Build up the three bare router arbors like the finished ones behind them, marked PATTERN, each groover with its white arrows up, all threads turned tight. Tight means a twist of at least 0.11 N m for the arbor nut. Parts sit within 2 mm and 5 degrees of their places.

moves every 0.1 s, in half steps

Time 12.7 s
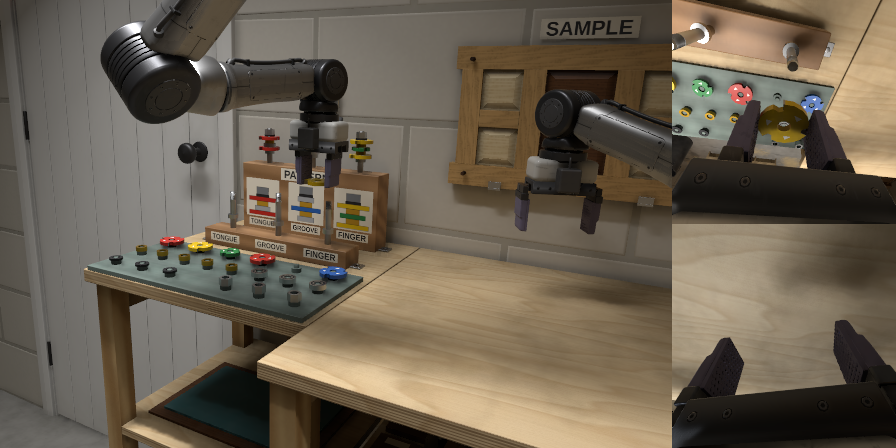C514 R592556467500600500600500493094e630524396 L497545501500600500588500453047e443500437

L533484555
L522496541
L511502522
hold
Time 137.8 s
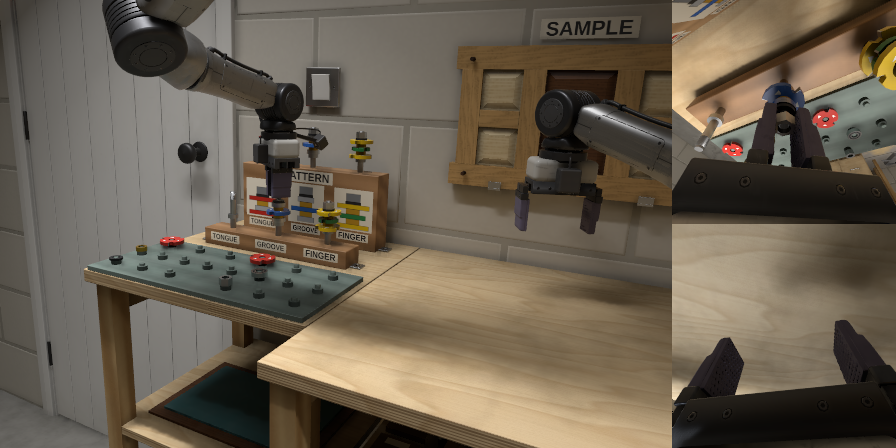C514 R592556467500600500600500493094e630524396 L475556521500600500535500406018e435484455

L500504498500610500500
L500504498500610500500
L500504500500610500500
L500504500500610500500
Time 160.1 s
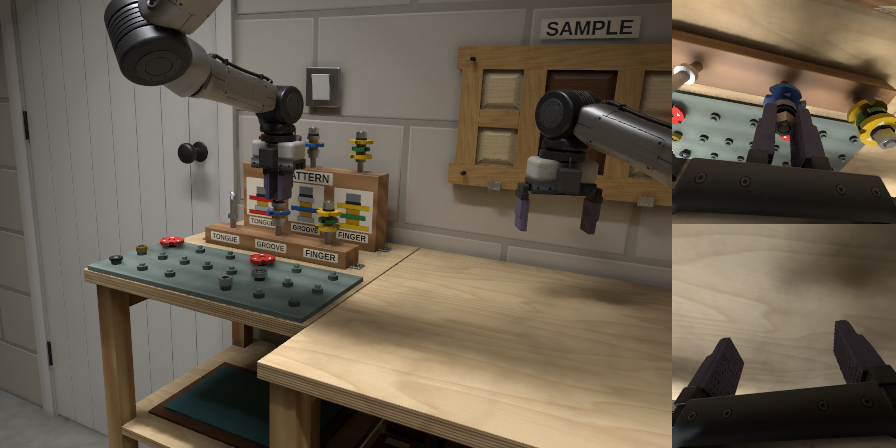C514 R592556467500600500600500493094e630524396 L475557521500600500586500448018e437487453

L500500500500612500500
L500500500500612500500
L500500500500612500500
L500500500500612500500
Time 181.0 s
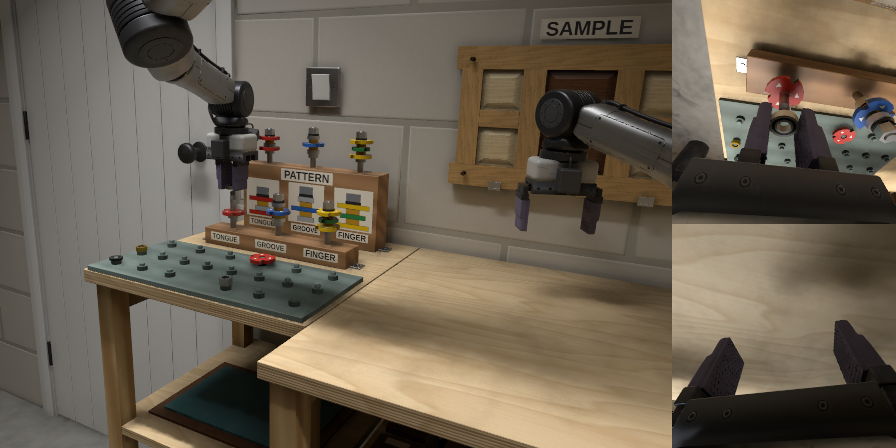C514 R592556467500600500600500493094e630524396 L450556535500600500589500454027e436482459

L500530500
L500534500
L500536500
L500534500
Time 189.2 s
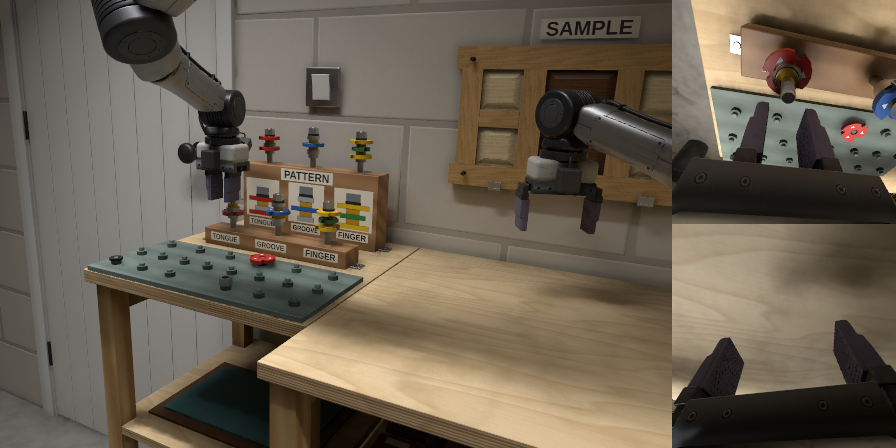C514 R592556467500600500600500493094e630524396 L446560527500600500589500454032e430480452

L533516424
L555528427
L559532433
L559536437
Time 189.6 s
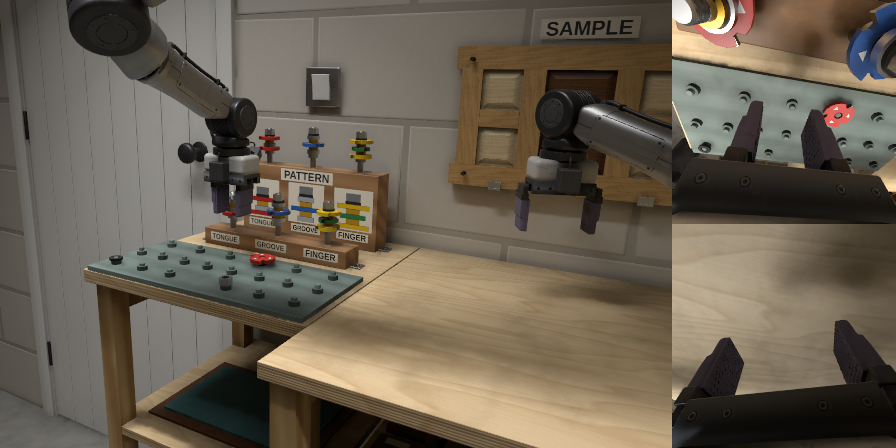C514 R592556467500600500600500493094e630524396 L454563511500600500589500454042e427479443

L559540439
L555540443
L550540450
L536532460
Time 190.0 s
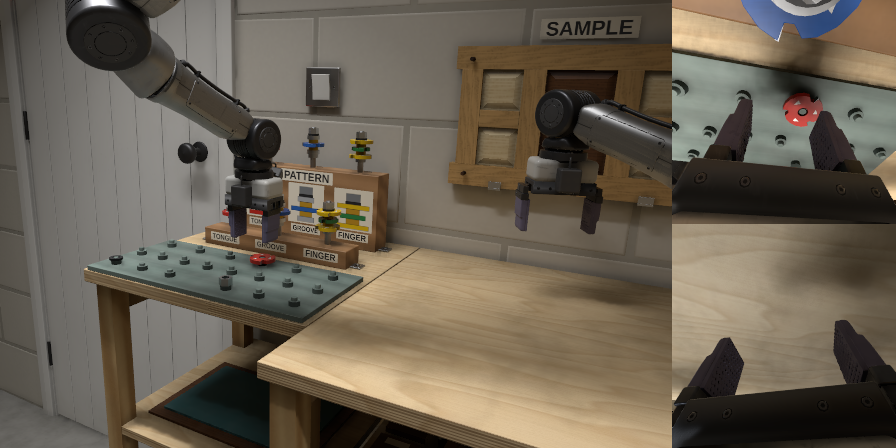C514 R592556467500600500600500493094e630524396 L468573497500600500589500454061e429484439

L525524473
L509514488
hold
hold
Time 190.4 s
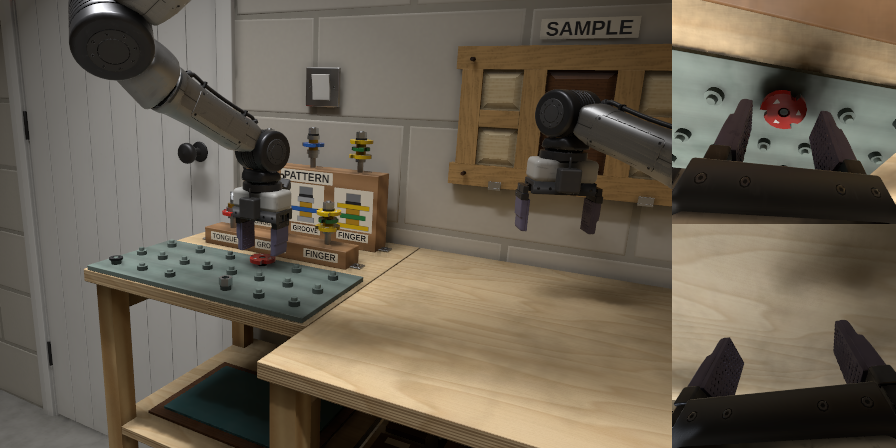C514 R592556467500600500600500493094e630524396 L471576493500600500589500454061e430486437

hold
L500518500
L500532500500500500493
L502528498
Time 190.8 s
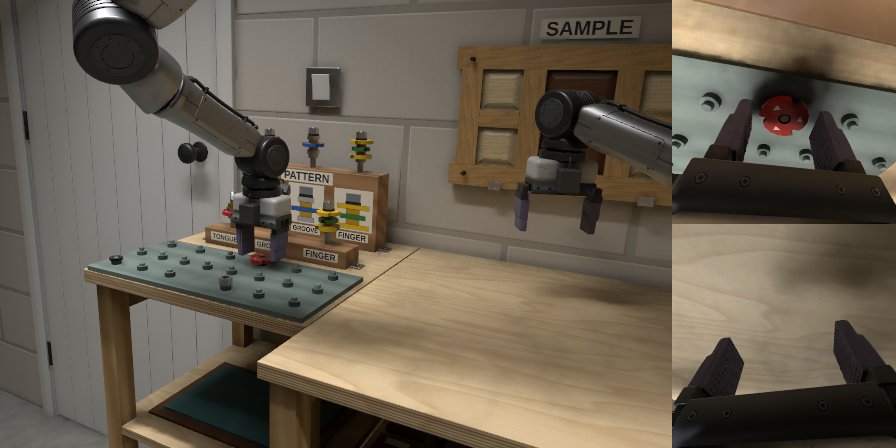C514 R592556467500600500600500493094e630524396 L471579493500600500589500454061e432488438

L500512500
hold
hold
L500500500500500500486
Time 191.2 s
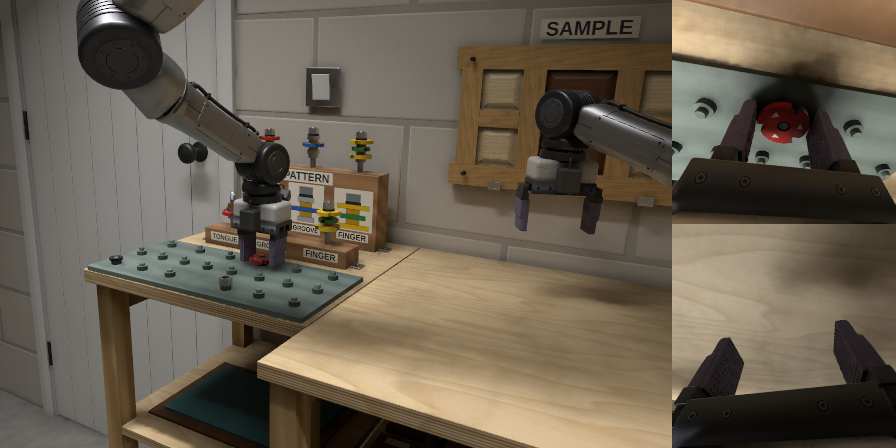C514 R592556467500600500600500493094e630524396 L471581493500600500589500454054e433489438

hold
hold
hold
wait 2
L500484502
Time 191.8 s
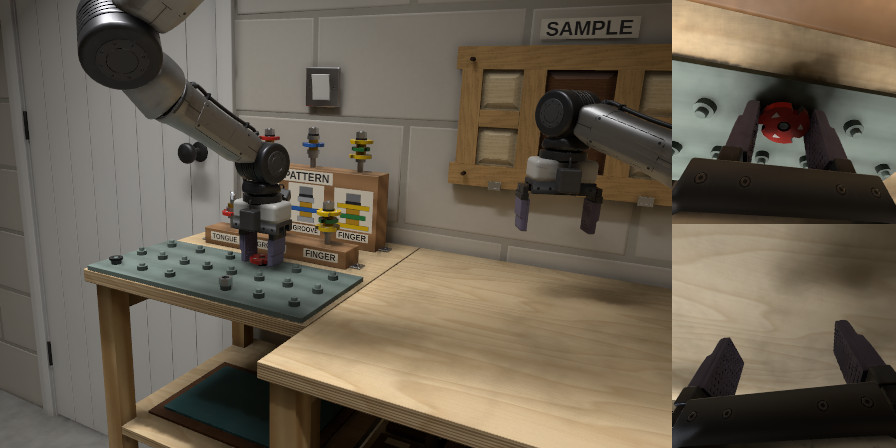C514 R592556467500600500600500493094e630524396 L471581493500600500589500454048e433489438

L498466502
L494444508
L491426514
L487418527
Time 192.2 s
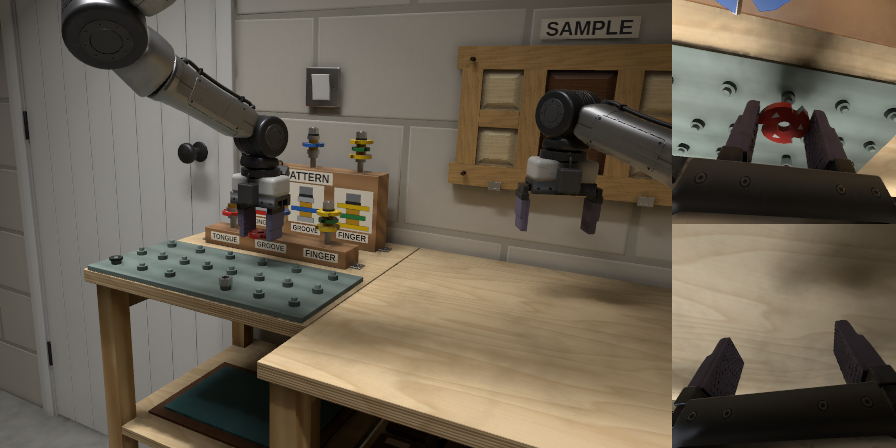C514 R592556467500600500600500493094e630524396 L470568496500600500589500454048e428483438

L482420539
L476426551
L469434561
L465446570
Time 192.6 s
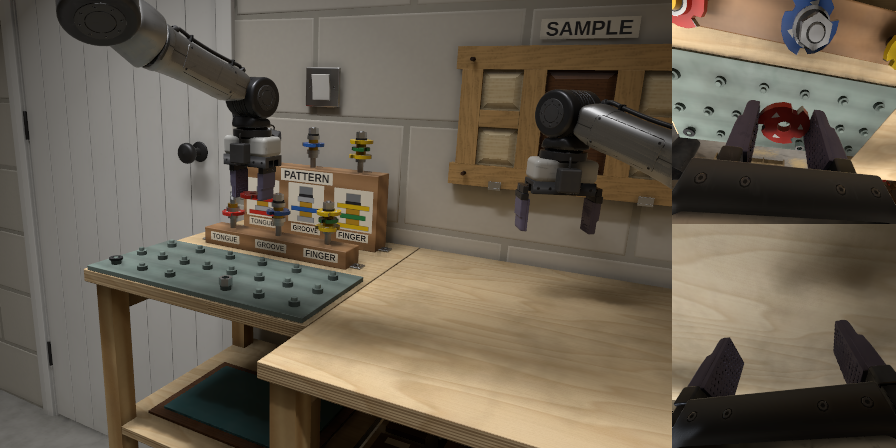C514 R592556467500600500600500493094e630524396 L464552507500600500589500453048e425475442

L461458574
L461468578
L460476580
L461486578
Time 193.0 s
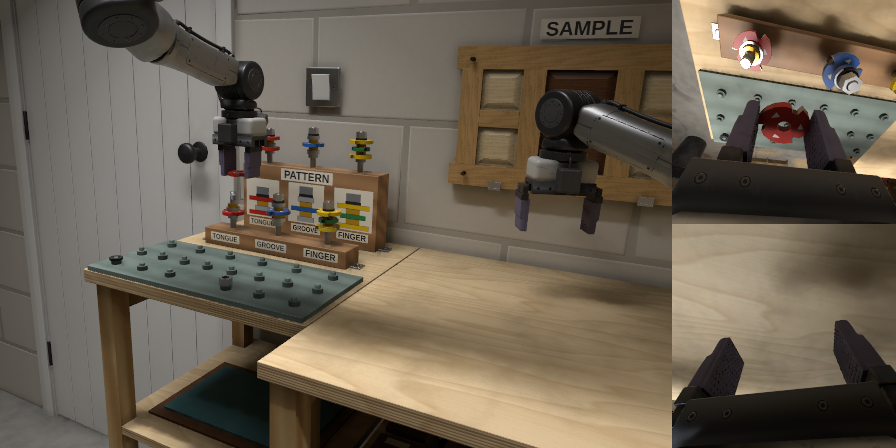C514 R592556467500600500600500493094e630524396 L456546522500600500589500453048e427475450

L465494570
L474498553
L484500537
L491500518
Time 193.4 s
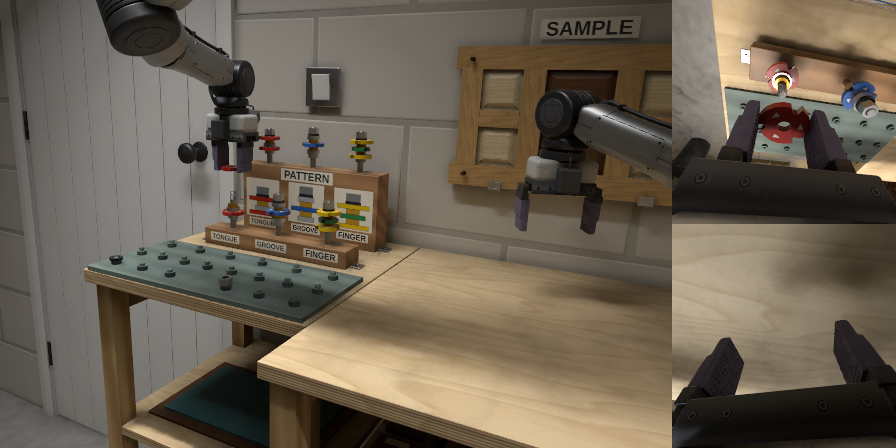C514 R592556467500600500600500493094e630524396 L450546535500600500589500454048e432478457

hold
hold
hold
L500538500
L500572500
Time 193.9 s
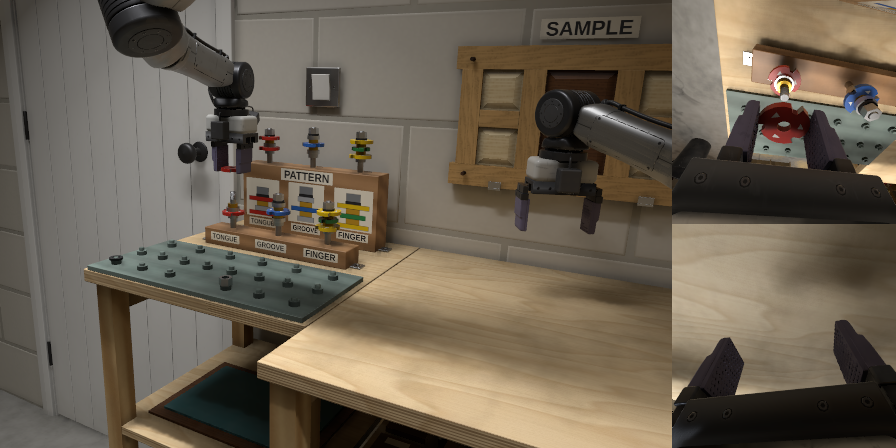C514 R592556467500600500600500493094e630524396 L449548535500600500589500454048e433479458

L502566498
L500540500
L498530500
L500532500
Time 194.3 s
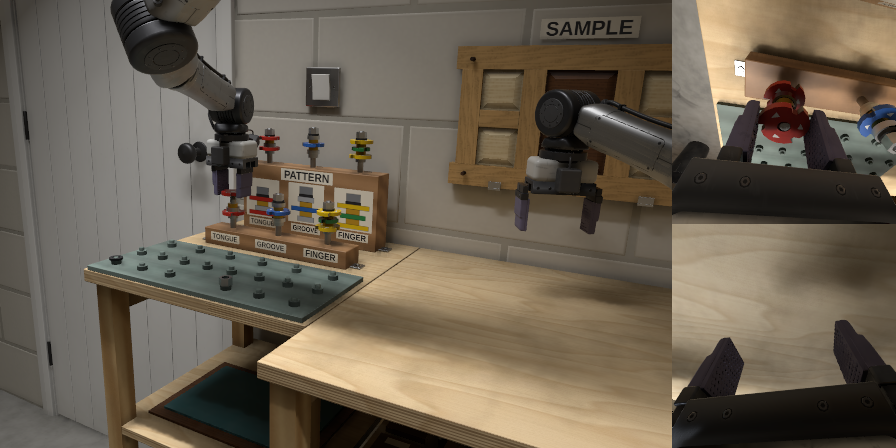C514 R592556467500600500600500493094e630524396 L450560535500600500589500454048e438484459

L502526500
L500514500500500500510
hold
hold
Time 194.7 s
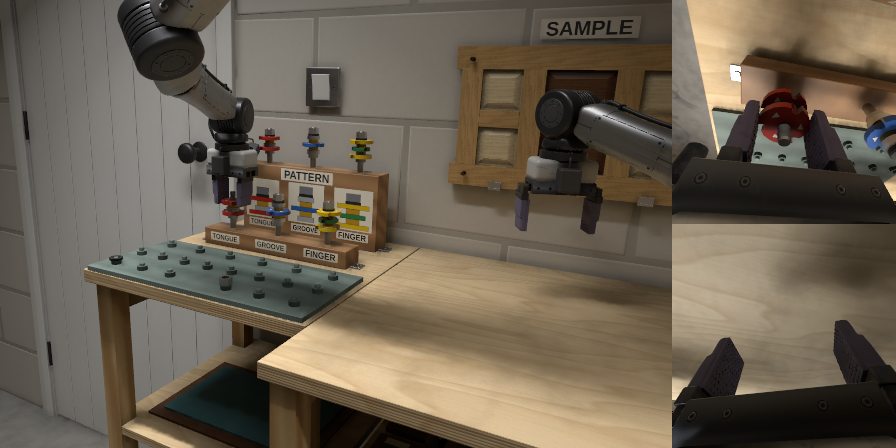C514 R592556467500600500600500493094e630524396 L450563535500600500589500454048e439486460

hold
hold
hold
L493486488
L485472473
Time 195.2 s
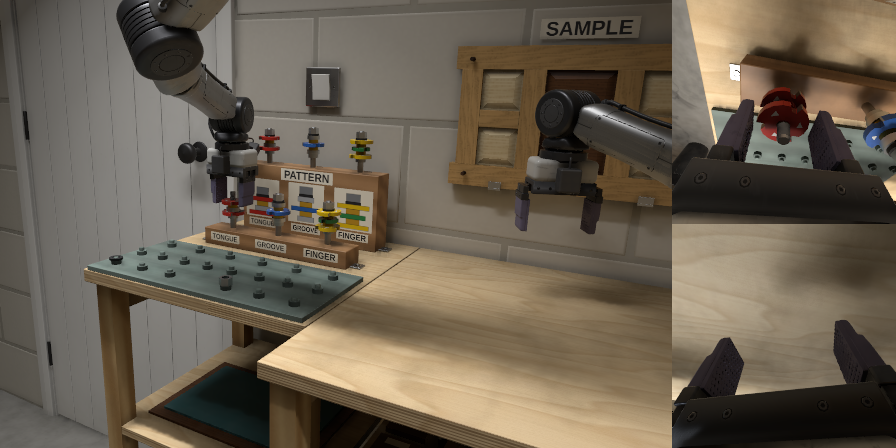C514 R593556467500600500600500493094e630524396 L450562534500600500589500454058e438485459

L470468449
L459476434500500500477
L447494428e450454446
L437512433
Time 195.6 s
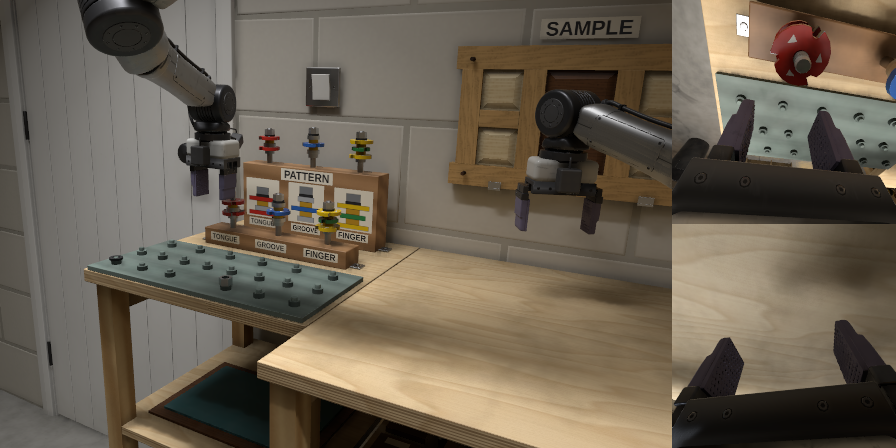C514 R592556467500600500600500493094e630524396 L441558521499600500589501454053e427477448

L433524437
L431530439
L431532441
L431534443
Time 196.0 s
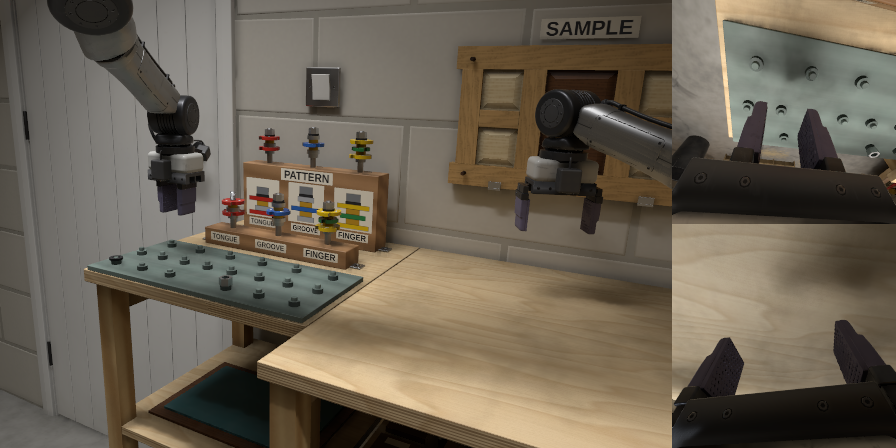C514 R592556467500600500600500493094e630524396 L428563509500600500589500454035e422472440

L433536443
L433538443
L438538447
L444536453
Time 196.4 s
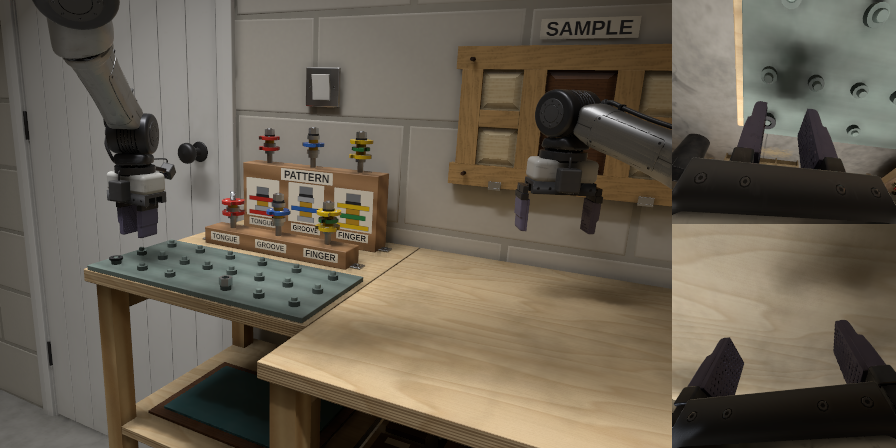C514 R592556467500600500600500493094e630524396 L413571497500600500589500454035e421471435

L458530464
L471522473
L485512487
hold
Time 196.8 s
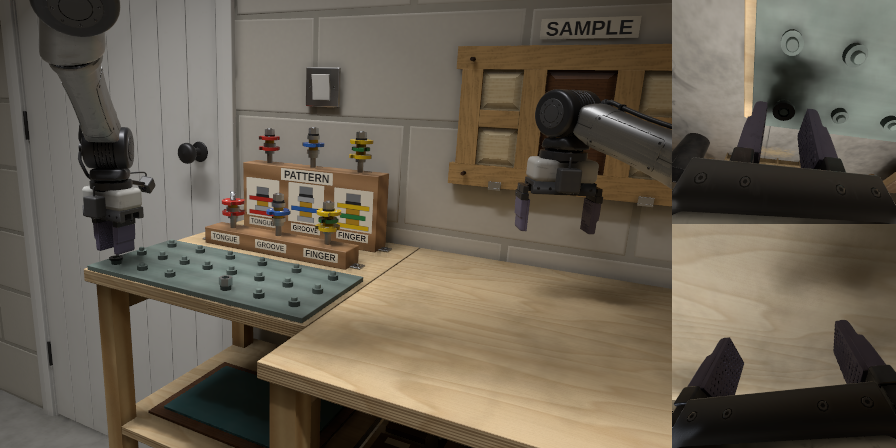C514 R592556467500600500600500493094e630524396 L405577489500600500589500454035e422473433

hold
L500514500
L500526500500500500494
L502524500
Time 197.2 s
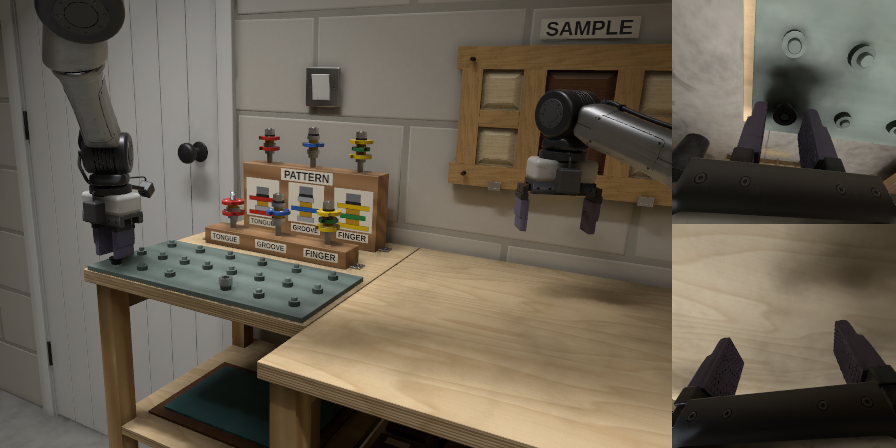C514 R592556467500600500600500493094e630524396 L405579489500600500589500454035e423476434

L500510500
hold
hold
L500502500500500500487
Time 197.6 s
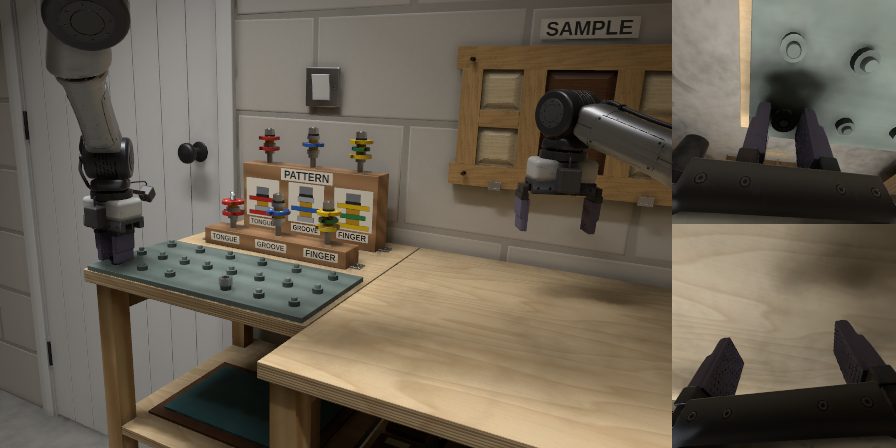C514 R592556467500600500600500493094e630524396 L405581489500600500589500454029e424477434

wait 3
L500500500500500500491
hold
hold
L502482502
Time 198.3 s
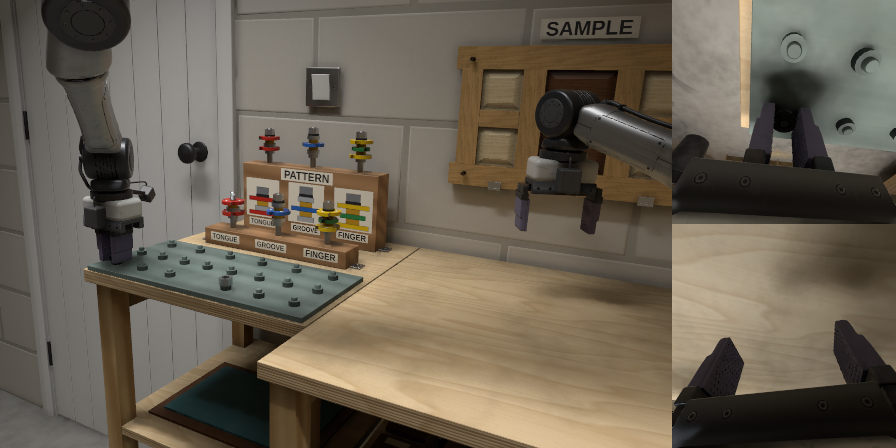C514 R592556467500600500600500493094e630524396 L405581489500600500589500454022e424477434

L504460506
L513436515
L527424527
L542424542
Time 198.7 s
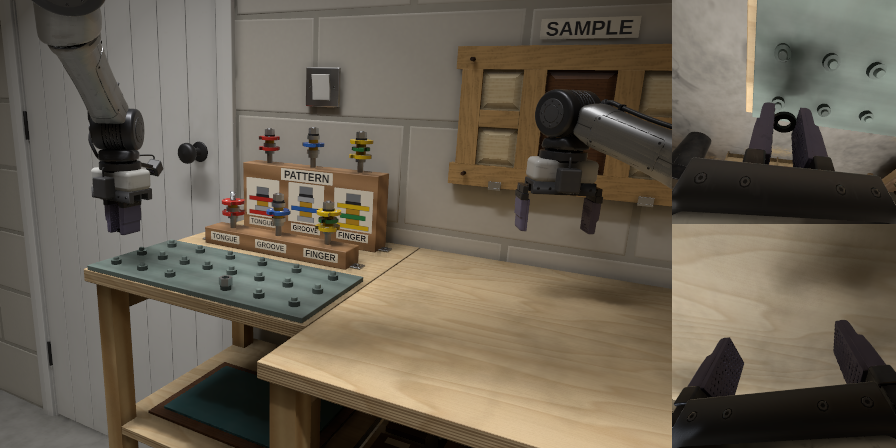C514 R592556467500600500600500493094e630524396 L409567494499600500589501454022e419467433

L557430555
L567442567
L569454573
L573466575
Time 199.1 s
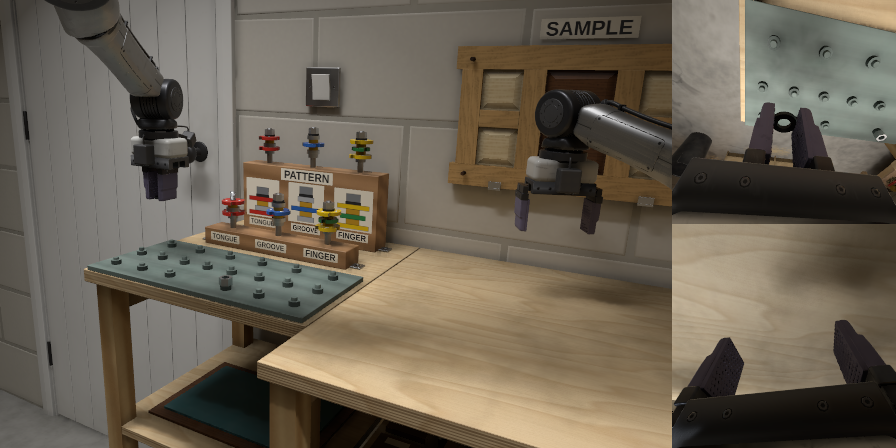C514 R592556467500600500600500493094e630524396 L421556506500600500589500454022e419465438

L578474577
L578482577
L578488577
L571494573
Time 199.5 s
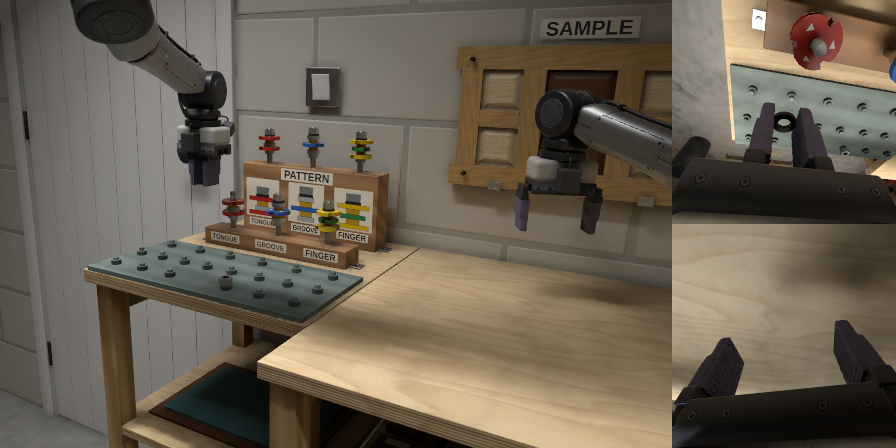C514 R592556467500600500600500493094e630524396 L438551523500600500589500454022e426475448

L563498565
L548500550
L534500533
L517502515
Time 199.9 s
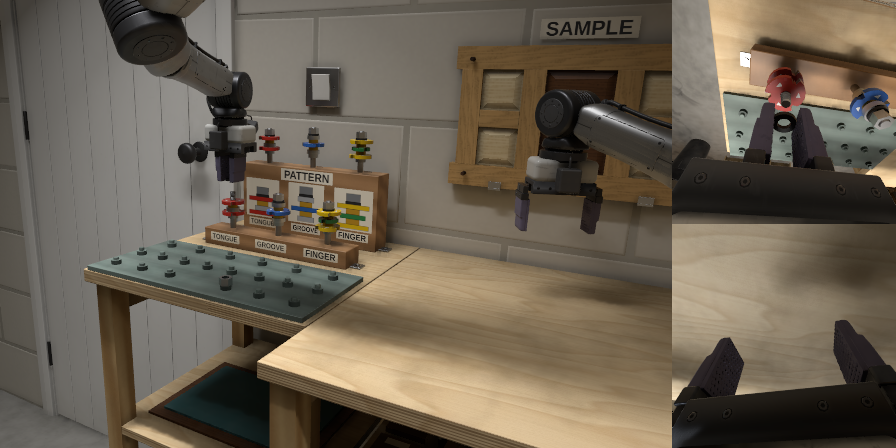C514 R592556467500600500600500493094e630524396 L450551535500600500589500454022e434481457

hold
hold
hold
L500516500
L500532500
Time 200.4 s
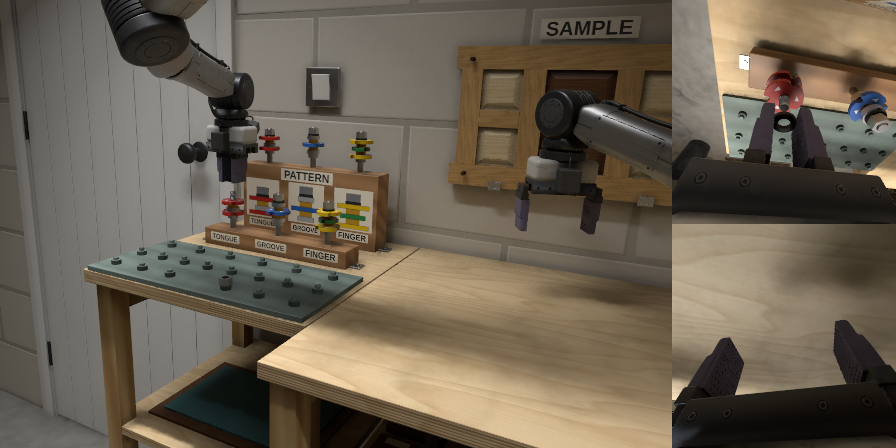C514 R592556467500600500600500493094e630524396 L450552535500600500589500454022e435482458

L500536500
L500528500
L500522500
L500520500
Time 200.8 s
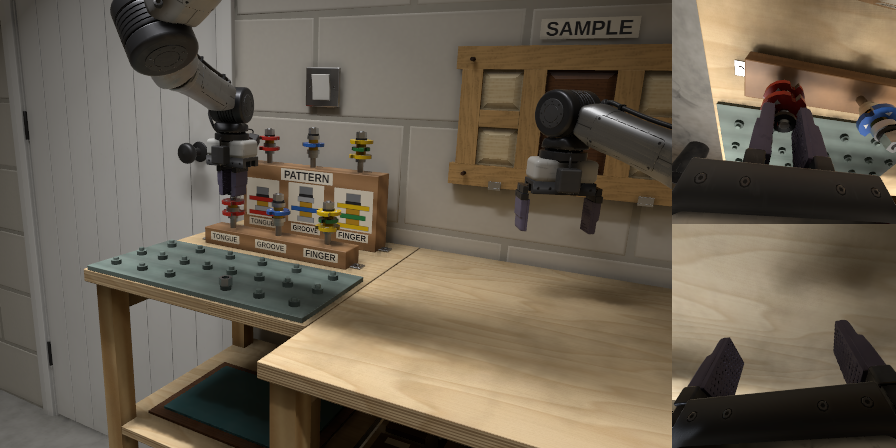C514 R592556467500600500600500493094e630524396 L450559535500600500589500454022e438485459

L500516500
L500510500500500500513
hold
hold
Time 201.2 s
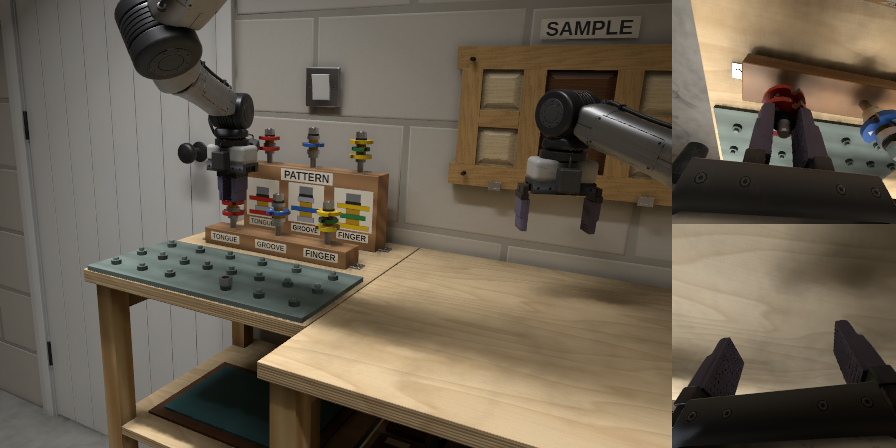C514 R592556467500600500600500493094e630524396 L450561535500600500589500454023e439486459

hold
L500502500
hold
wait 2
L493488488e484484491
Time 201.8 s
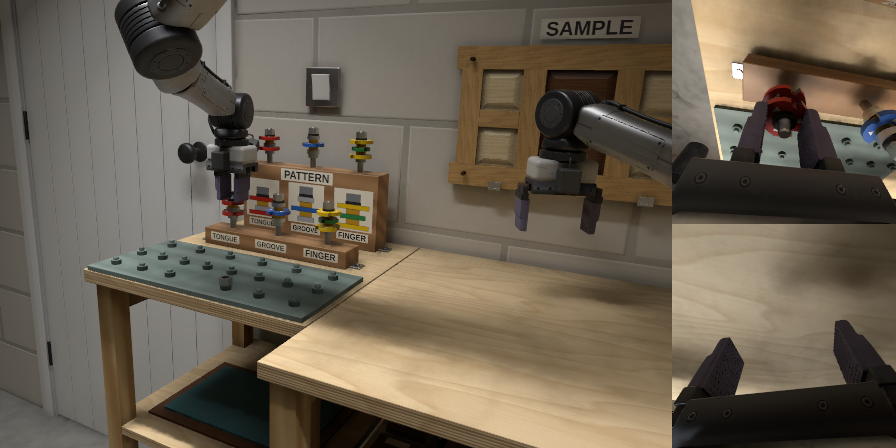C514 R592556467500600500600500493094e630524396 L450561535500600500589500454034e439486459

L487474475
L474468455
L473474439500498500497
L484490423500486500500
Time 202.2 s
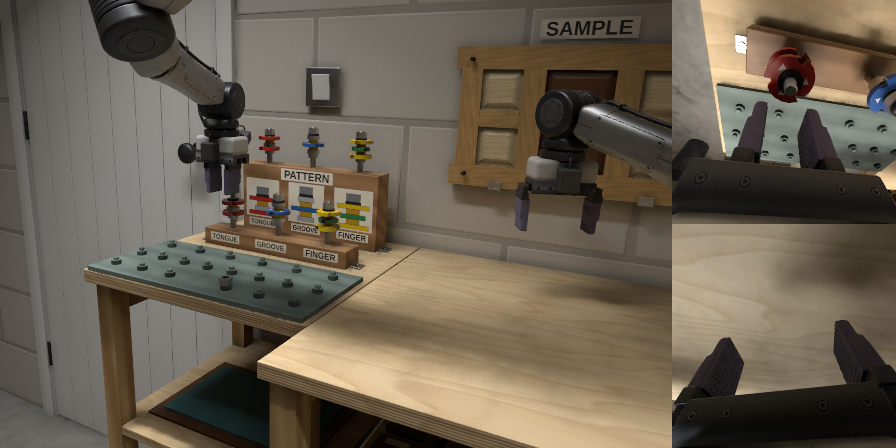C514 R592556467500600500600500493094e630524396 L445555526500600500589500454035e430479451

L502504418500472498500
L514516415500466498500
L516520417500464500500
L518522419500466500500
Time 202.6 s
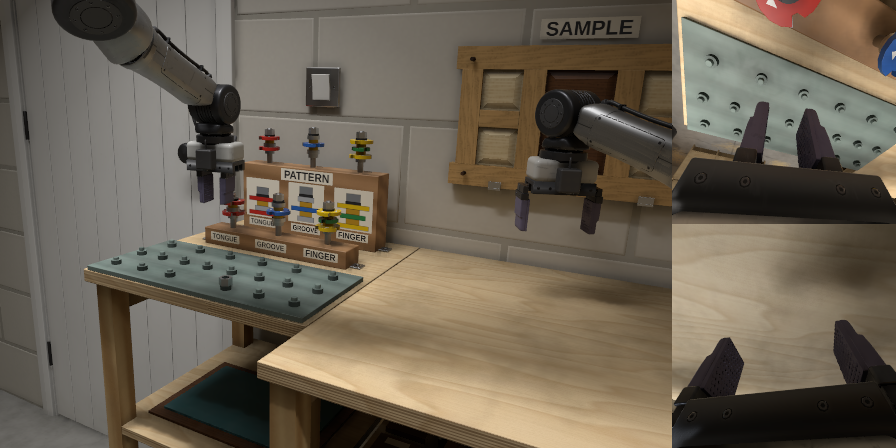C514 R592556467500600500600500493094e630524396 L447558508500600501597500476032e423473439

L522524419498466500500
L522524419498464500500
L522524421500464498500
L522526421500466498500
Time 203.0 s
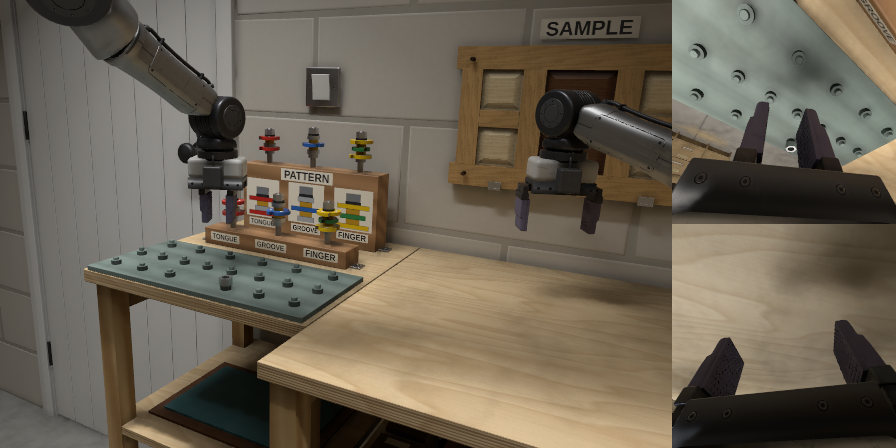C514 R592556467500600500600500493094e630524396 L452563490500600500600500502032e420470431

L522528421500466500500
L522528421500464500500
L521530423500464500500
L521530427500466500500
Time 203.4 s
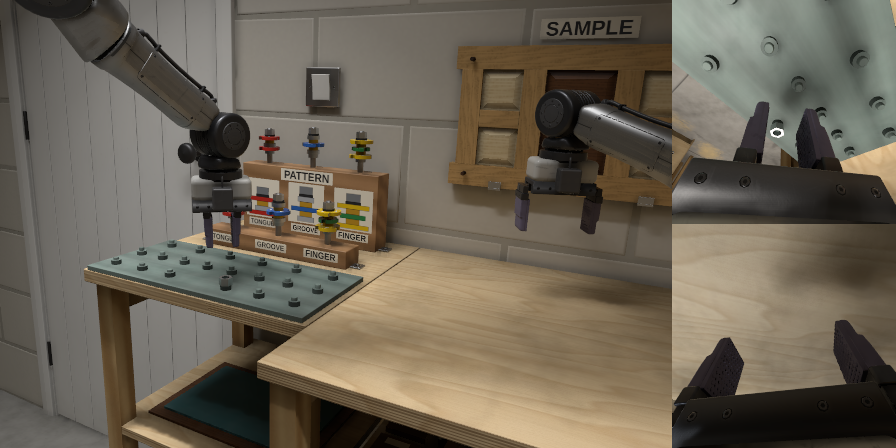C514 R592556467500600500600500493094e630524396 L457568475500600500597500525032e419469424

L519528433500466500500
L514522449500464500500
L508518466500466500500
L505510482500480500500
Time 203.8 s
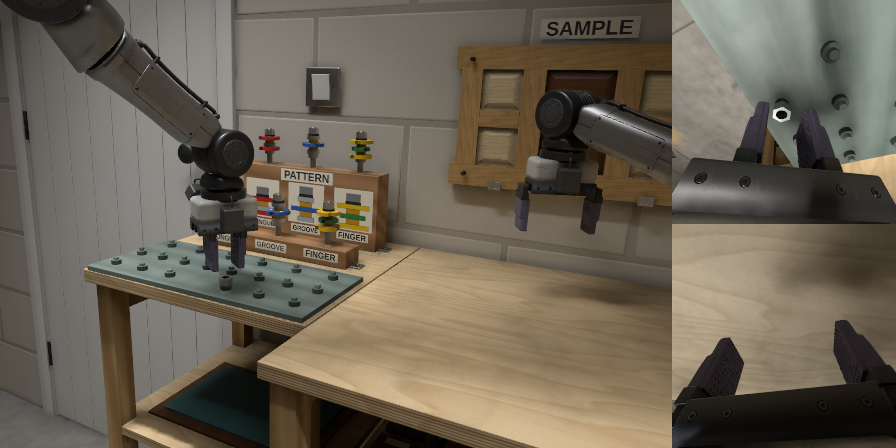C514 R592556467500600500600500493094e630524396 L460574461500600500585500552032e420472417

hold
hold
L500520500
L500536500498502500493
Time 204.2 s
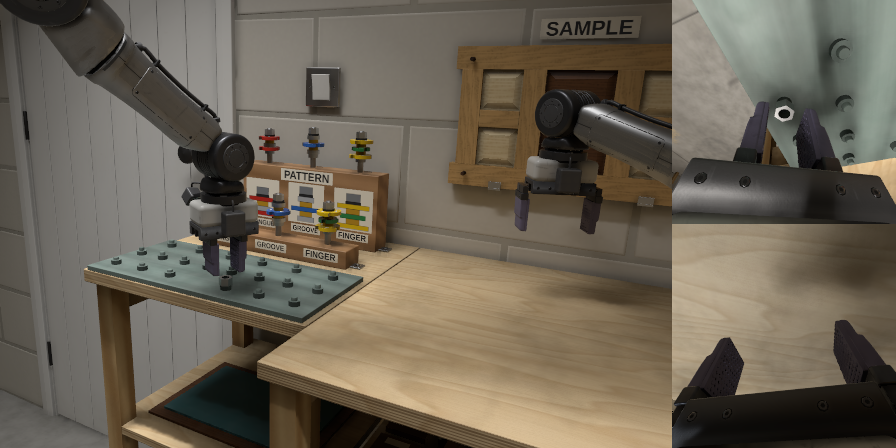C514 R592556467500600500600500493094e630524396 L460576461500600500584500555032e421474416

L502530500
L500512502
L498504500
hold
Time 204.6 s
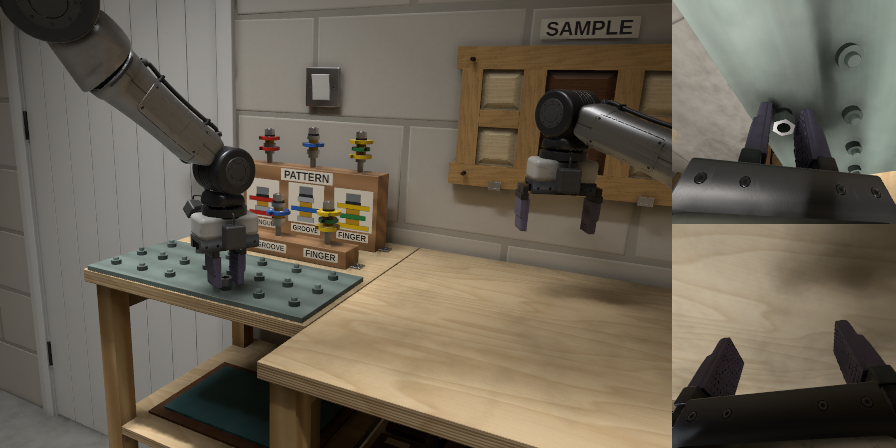C514 R592556467500600500600500493094e630524396 L460580461500600500584500554025e423477416

hold
L500500500500500500486
hold
hold
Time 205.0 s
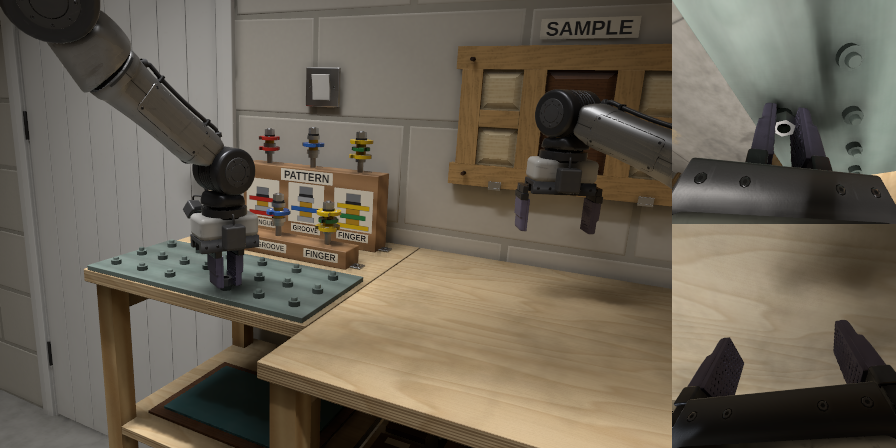C514 R592556467500600500600500493094e630524396 L460581461500600500584500554018e423477416

hold
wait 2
L500482502500486500500
L498460508500472500500
L495440524500466500500
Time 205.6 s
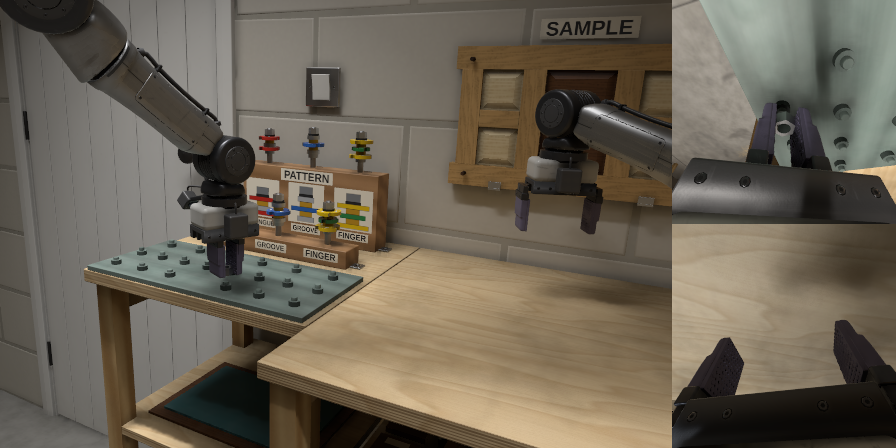C514 R592556467500600500600500493094e630524396 L460575462500600500576501565018e422475416

L494430540500464500500e479456523
L491430562500464500500
L488436581500466500500
L488448593500466500500
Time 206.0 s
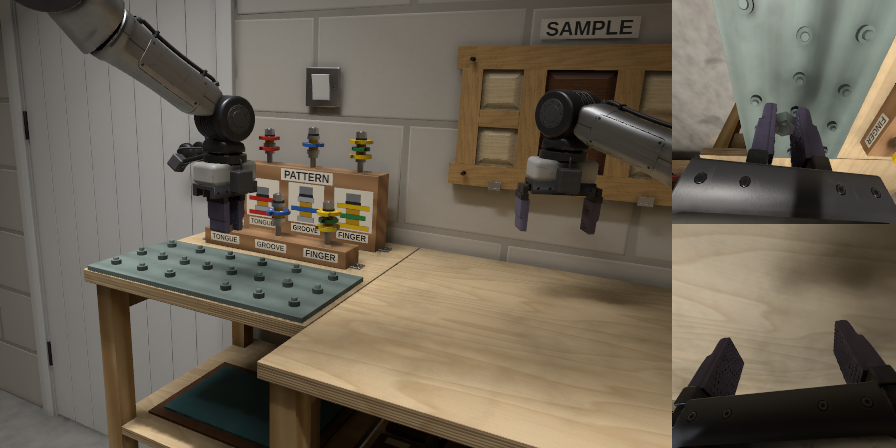C514 R592556467500600500600500493094e630524396 L458560477500600500556500583018e418468421

L486458599500466500500
L487468601500466500500
L485474603502466500500
L485480605502466500500
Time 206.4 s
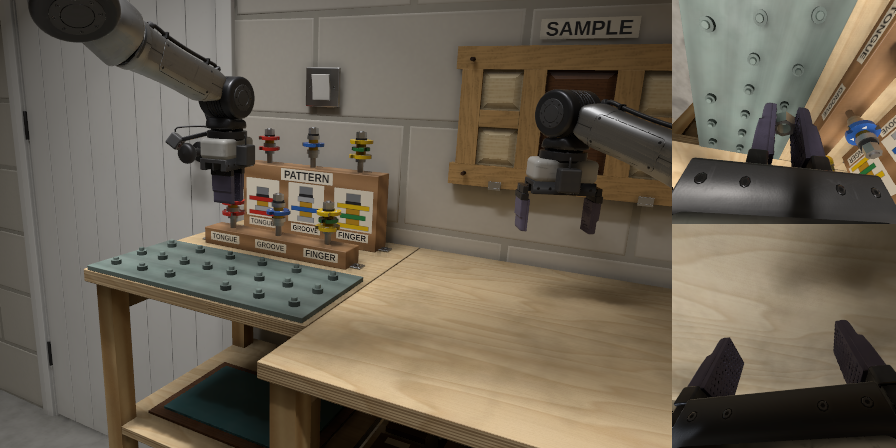C514 R592556467500600500600500493094e630524396 L455553499500600500533500594018e422475429

L487484605500466500500
L487490607500466500500
L485494605500466502500
L486496597502466502500
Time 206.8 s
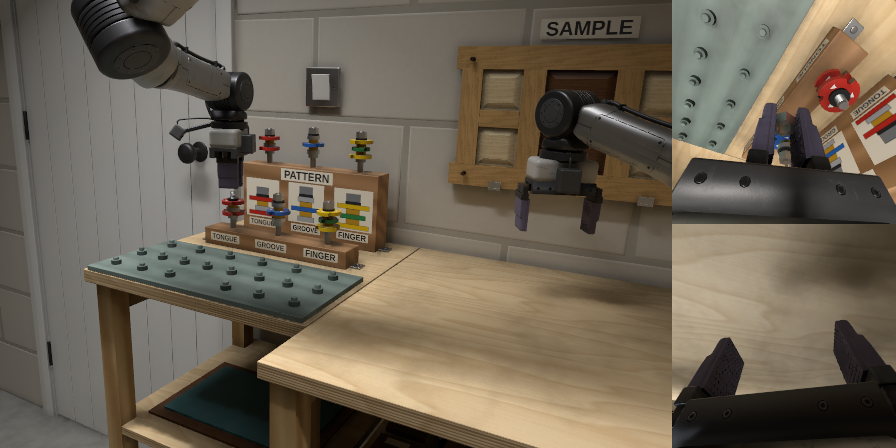C514 R592556467500600500600500493094e630524396 L452551522501600499507501600018e432486442

L488498587502466502500
L491502566500466502500
L494502546500468500500
L495502522502480500500
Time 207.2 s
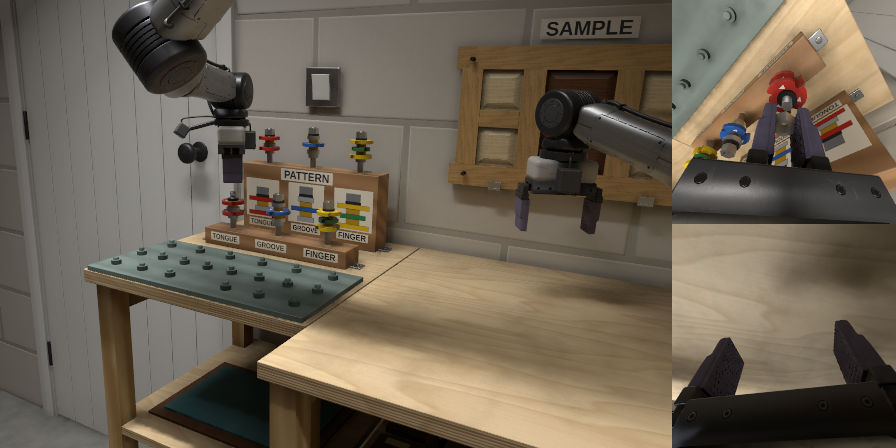C514 R592556467500600500600500493094e630524396 L450551534501600499485501599018e440491454

hold
hold
hold
L500514500
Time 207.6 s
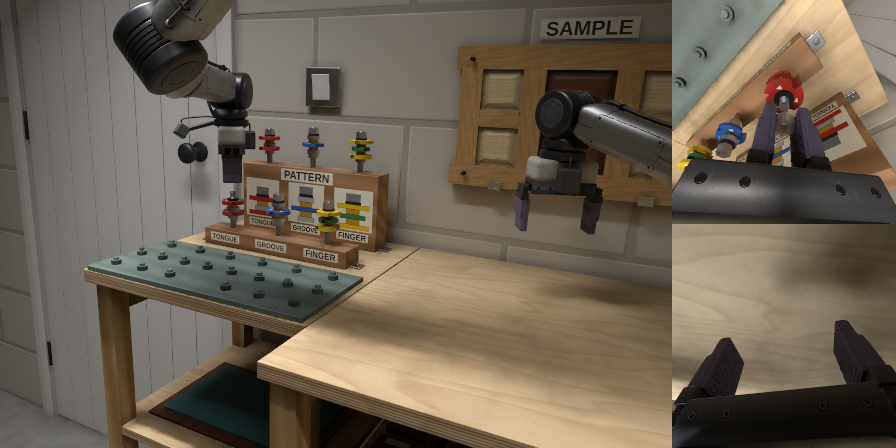C514 R592556467500600500600500493094e630524396 L450552535500600500482500598018e441491455

L500526500
L500528500
L500522500
L500516500
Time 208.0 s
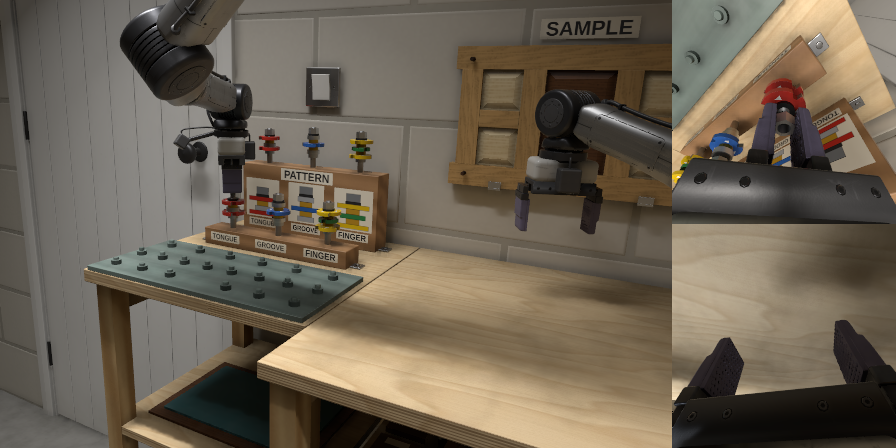C514 R592556467500600500600500493094e630524396 L450557535500600500482500598018e443493455

L500512500
L500508500
hold
hold
L500504500500544502500
